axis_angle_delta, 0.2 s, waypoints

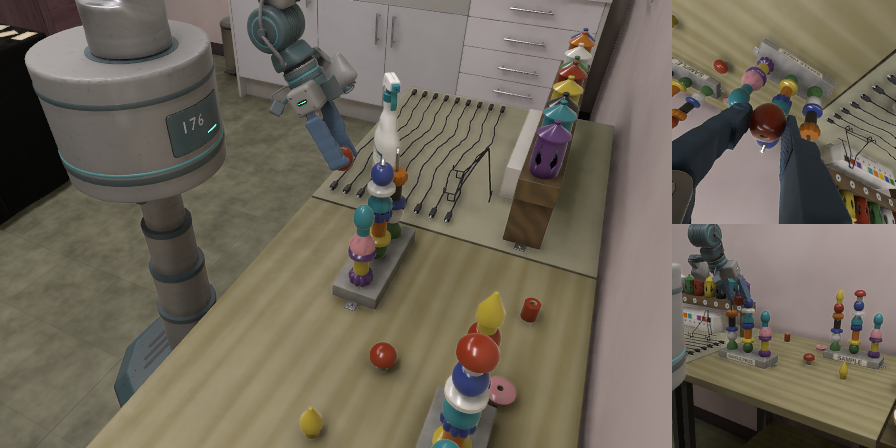R 476 40 250, 53 1 -85, -21 97 -12, 40. Base. Camera 829 -688 731, -36 69 -62, 89 46 0

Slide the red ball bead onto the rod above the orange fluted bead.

position: 5.0 6.8 4.4; rotation: 0.67 -0.45 -0.58 7.3; gripper: 3.0
base: 0.0 -0.1 0.0
